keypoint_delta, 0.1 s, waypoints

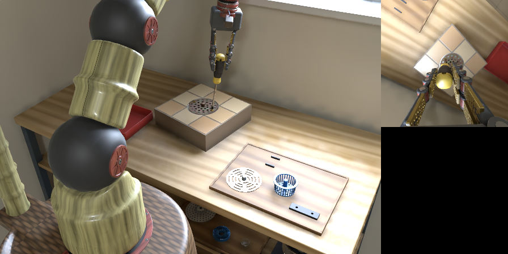R 75 591 1202, -12 99 -3, -99 -12 -4, 31. Base. Camera 849, -2 57 82, 100 3 0

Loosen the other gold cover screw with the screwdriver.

R473499499512497510532507494 B501501500
